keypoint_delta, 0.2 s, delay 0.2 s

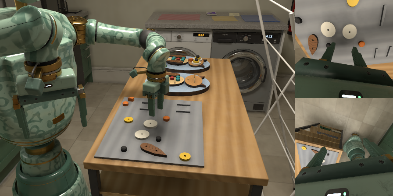R -207 327 513, 0 100 0, -94 0 -35, 110. L 23 499 888, -1 100 0, 52 0 86, 50. Base. Camera 594, -1 45 89, 100 2 0

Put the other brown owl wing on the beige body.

R500500500500500500500500500 L476508394504500494493499501 B500500500
